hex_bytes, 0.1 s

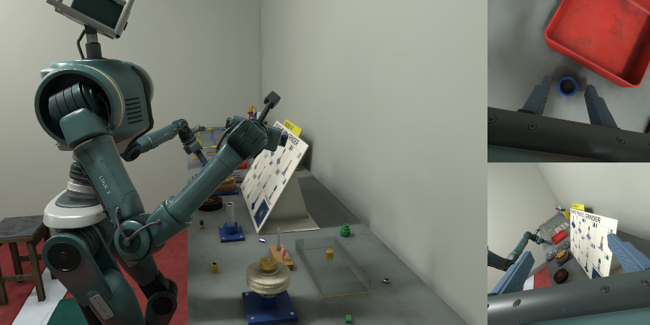R 34 178 901, 15 10 98, 94 28 -18, 110. L -203 493 1738, 46 86 20, 40 0 -92, 50. Base. Camera 1320, -1 28 96, 100 3 0

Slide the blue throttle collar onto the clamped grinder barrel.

8008008008008008000008028018258008008008AB800800800
